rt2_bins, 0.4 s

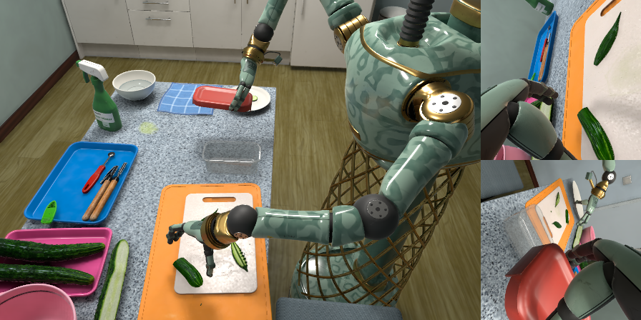R 361 -264 894, 45 -9 -89, 31 95 6, 81, tips 13 -19 99, 18 89 104, 4 88 106. L 553 177 814, 30 13 -95, -55 83 -6, 81, tips 13 17 100, 18 -95 101, 3 -96 102. Camera 546 622 1466, -16 -73 -67, -98 22 0

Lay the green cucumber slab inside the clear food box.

0 128 128 128 128 128 128 3 128 128 128 128 128 128 128 128 128 134 132 126 140 114 118 0 128 128 128 128 128 128 128 128 128
